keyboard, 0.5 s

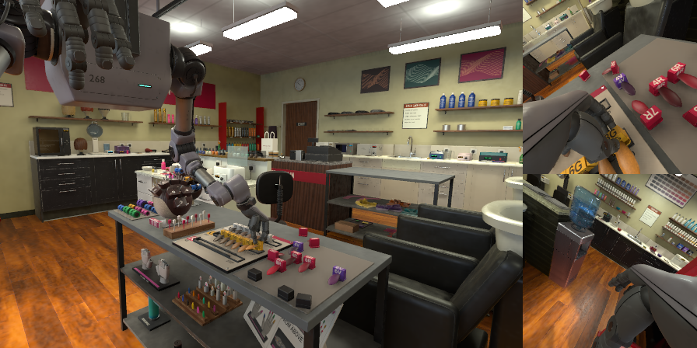R -184 -73 316, 13 99 4, 74 -7 -67, 96, tips 15 -12 123, 26 105 124, 5 106 125, -16 106 122, -40 102 103. L -7 377 1005, -4 98 -21, -74 -17 -65, 11, tips 15 -35 124, 22 -62 125, 5 -60 125, -12 -43 55, -28 -40 50. Base. Camera 431, 0 13 99, 100 -1 0

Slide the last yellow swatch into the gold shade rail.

L> a4 f7 s1 i12 l3 x11
